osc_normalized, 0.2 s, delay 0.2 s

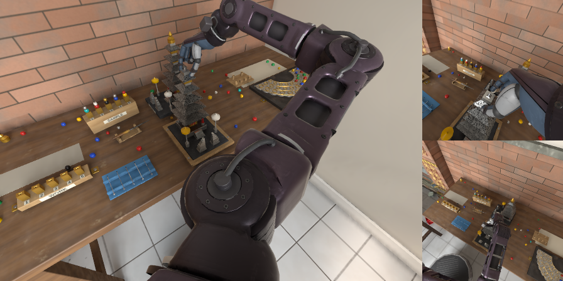R 274 -562 1045, 25 36 -90, 85 -53 2, 21, tips 13 16 104, 13 63 106, 5 36 60, -8 34 52, -18 33 48. Base. Head -75 49. Camera 69 -79 1329, 17 -63 -75, -97 -26 0

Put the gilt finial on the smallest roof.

[-0.016, -0.027, 0.079, -0.012, -0.004, 0.000, 0.41, 0.004, -0.020, 0.000, 0.000, 0.020, 0.000, 0.000, 0.000, 0.000, 0.000, 0.000, 0.000, -0.002, 0.000, 0.008, 0.000, 0.000, 0.000, 0.000, 0.000]
